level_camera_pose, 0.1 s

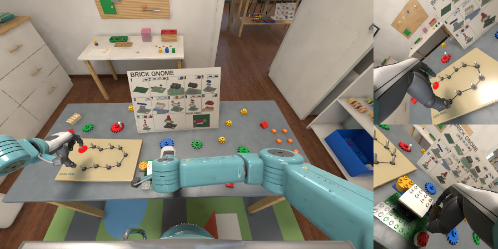R -67 545 229, 0 100 -1, -3 1 100, 16, tips 18 25 107, 17 67 108, 6 45 63. L -398 486 251, -1 100 0, 15 0 -99, 49, tips 15 -3 124, 16 -90 125, 6 -43 74. Base. Head 0 52. Camera 630, 0 78 62, 100 0 0
R483636307500600499497501600016t500500500i500500500m500500500 L400622313499600500515500401049t500500500i500500500m500500500 B500500500 E500500

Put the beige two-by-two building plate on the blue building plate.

R483636307500600500496500600013t498501499i500497499m500499501
